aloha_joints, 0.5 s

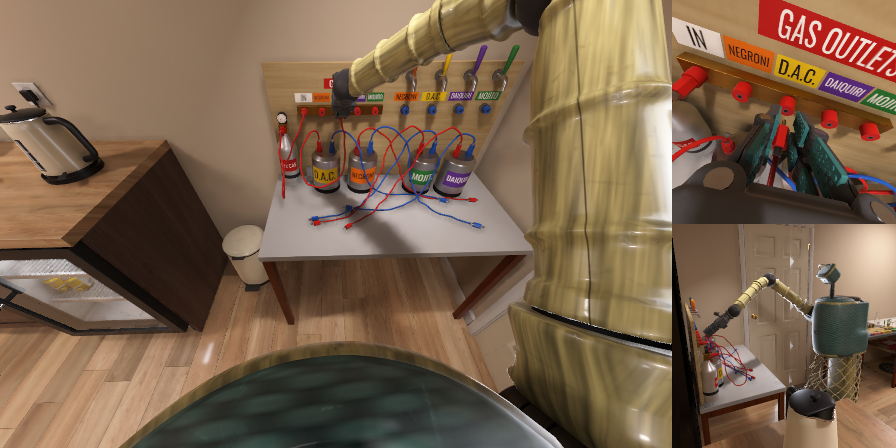R joints 132 13 29 83 76 28 88, 1046 -137 359, 82 -4 -57, -5 -100 0, 19. Torso joints 557. Base. Camera 130 -10 686, 69 -8 -72, -12 -99 0
[2.301, 0.234, 0.502, 1.440, 1.322, 0.489, 1.531, 0.17, 0.557, 0.000, 0.000, 0.000]

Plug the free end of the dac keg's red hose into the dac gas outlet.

[2.271, 0.221, 0.507, 1.384, 1.357, 0.488, 1.492, 0.00, 0.557, 0.000, 0.000, 0.000]
